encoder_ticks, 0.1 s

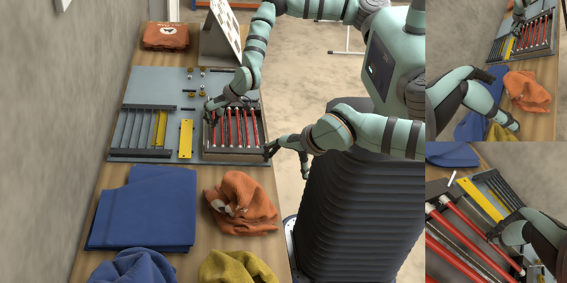R joints 90 38 -105 94 61 -65 118, 546 -76 53, 1 0 -100, 100 0 1, 0, tips 12 37 105, 20 41 105, 5 44 104. L joints 76 113 -72 127 126 -49 -1, 391 333 261, 0 0 -100, -77 64 0, 81, tips 13 10 103, 18 -89 104, 3 -90 105. Torso joints 263. Base. Camera 600 1022 927, -4 -75 -66, -100 1 5
3076,2478,853,3112,2738,1310,3395,0,12,37,105,20,41,105,5,44,104,2910,3337,1223,3487,3485,1494,2033,81,13,10,103,18,-89,104,3,-90,105,263,0,0,2048

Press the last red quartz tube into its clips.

3106,2477,846,3128,2769,1303,3401,0,14,45,103,19,38,105,5,41,104,2913,3342,1225,3489,3491,1491,2031,81,13,10,103,18,-89,104,3,-90,105,262,0,0,2048
